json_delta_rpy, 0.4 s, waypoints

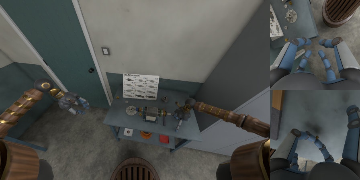R 536 -444 22, 1 0 -100, -45 -89 0, 2, tips 0 -10 162, 128 0 170, 0 11 162, -129 0 171. L 493 399 286, 0 -42 -91, -96 -25 12, 43, tips 0 31 179, 31 0 179, 0 -31 179, -32 0 179. Base. Head 0 46. Camera 116 0 896, 69 0 -72, 0 -100 0

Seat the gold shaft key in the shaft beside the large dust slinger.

{"right": {"position": {"x": -0.3, "y": 0.6, "z": 10.0}, "rotation": {"roll": 0.1, "pitch": 0.1, "yaw": 0.0}, "grip": 0.00, "thumb": {"thumb_x": 0.0, "thumb_y": 2.6, "thumb_z": -1.9}, "index": {"index_x": -7.3, "index_y": 0.0, "index_z": 4.4}, "middle": {"middle_x": 0.0, "middle_y": -3.1, "middle_z": -2.2}, "ring": {"ring_x": 7.1, "ring_y": 0.0, "ring_z": 3.6}}, "left": {"position": {"x": -0.1, "y": -0.1, "z": 0.1}, "thumb": {"thumb_x": 0.0, "thumb_y": 0.2, "thumb_z": 0.1}, "index": {"index_x": 0.3, "index_y": 0.0, "index_z": 0.1}, "middle": {"middle_x": 0.0, "middle_y": -0.3, "middle_z": 0.1}, "ring": {"ring_x": -0.4, "ring_y": 0.0, "ring_z": -0.2}}, "head": {"pan": -0.1, "tilt": 0.2}}
